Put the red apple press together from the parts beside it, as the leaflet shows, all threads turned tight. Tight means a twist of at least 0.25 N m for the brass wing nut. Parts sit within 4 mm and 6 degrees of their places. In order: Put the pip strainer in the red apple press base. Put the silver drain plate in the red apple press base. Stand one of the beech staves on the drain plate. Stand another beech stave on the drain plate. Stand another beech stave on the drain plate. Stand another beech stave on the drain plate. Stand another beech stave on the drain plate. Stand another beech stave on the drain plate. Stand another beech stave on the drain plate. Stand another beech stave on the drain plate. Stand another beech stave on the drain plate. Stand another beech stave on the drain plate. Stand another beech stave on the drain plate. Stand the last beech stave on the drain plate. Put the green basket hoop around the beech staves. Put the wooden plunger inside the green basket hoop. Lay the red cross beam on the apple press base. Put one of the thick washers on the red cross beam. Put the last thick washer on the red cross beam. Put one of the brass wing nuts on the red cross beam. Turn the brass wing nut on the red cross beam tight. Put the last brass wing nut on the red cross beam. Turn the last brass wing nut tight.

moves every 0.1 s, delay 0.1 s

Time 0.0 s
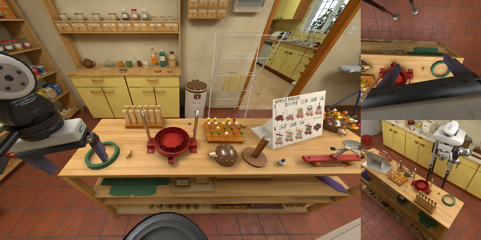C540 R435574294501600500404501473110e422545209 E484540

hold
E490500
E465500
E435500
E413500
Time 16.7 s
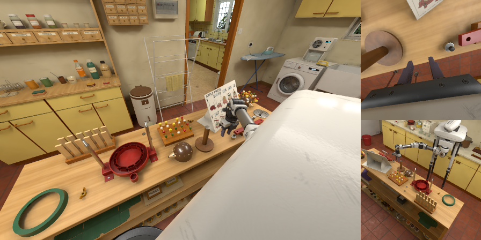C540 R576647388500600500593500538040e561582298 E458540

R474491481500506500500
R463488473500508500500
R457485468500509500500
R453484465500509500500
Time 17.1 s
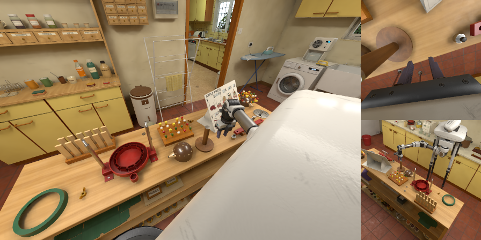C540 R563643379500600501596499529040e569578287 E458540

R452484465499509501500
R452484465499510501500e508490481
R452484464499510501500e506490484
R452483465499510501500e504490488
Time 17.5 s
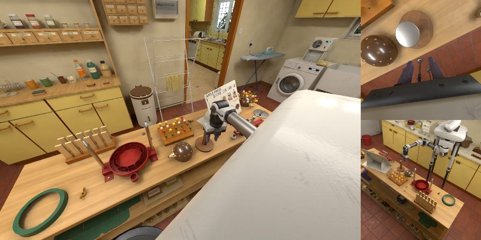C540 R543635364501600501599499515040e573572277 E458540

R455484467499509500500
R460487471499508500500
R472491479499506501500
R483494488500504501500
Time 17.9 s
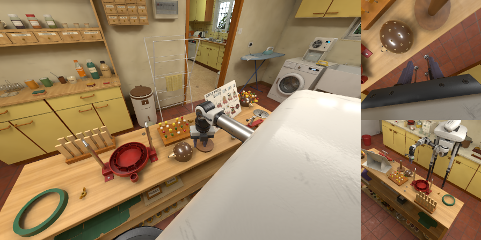C540 R525630351501600500600499502040e573568275 E458540

R491497494
R496499497
hold
hold
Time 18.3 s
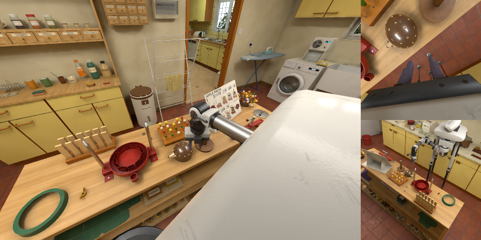C540 R521628349500600501600500500040e573567274 E458540

hold
Re501515502
Re502530503
R499500501e501539505
hold
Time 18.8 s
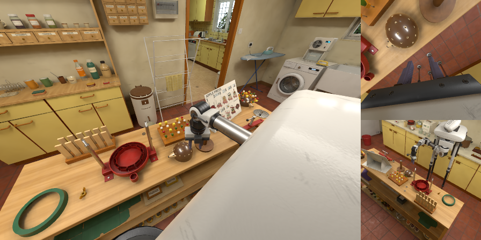C540 R521628349500600500600500500040e574578275 E458540

hold
R501499500e495545507
Re493556508
hold
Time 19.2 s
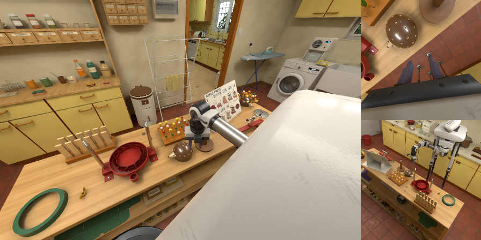C540 R521628349500600500600500500040e572593278 E458540

hold
hold
hold
hold
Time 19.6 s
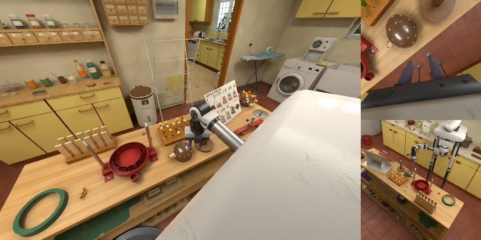C540 R521628349500600500600500500040e572594278 E458540

hold
B500497499
B500493498
B500489497
B501486496
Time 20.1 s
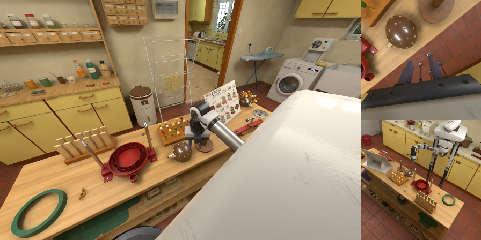C540 R521628349500600500600500500040e573594278 E458540

B501483495
B501480494
B500477493
B501474492
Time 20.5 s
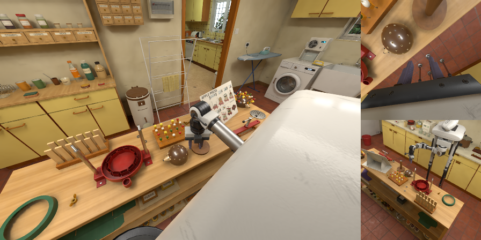C540 R521628349500600500600500500040e573594279 E458540

B501471491
B501469491
B501466490
B501464489
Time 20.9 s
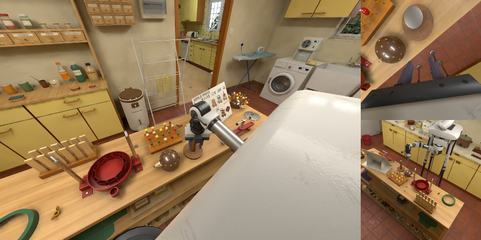C540 R521628349500600500600500500040e574594279 E458540

B501462489
B501460489
B501459488
B501458487
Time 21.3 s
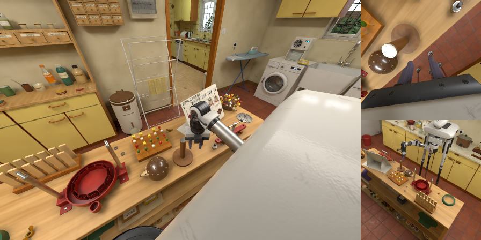C540 R521628349500600500600500500040e574594279 E458540

B501456487
B501455487
B501455487
B501456486
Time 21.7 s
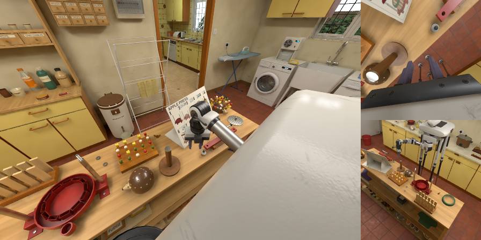C540 R521628349500600500600500500040e574594279 E458540

B501456487
B501456487
B501456487
B501457487
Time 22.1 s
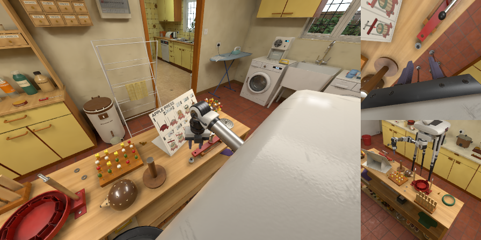C540 R521628349500600500600500500040e574594279 E458540

B501459488
B501460488
B501462488
B501464489
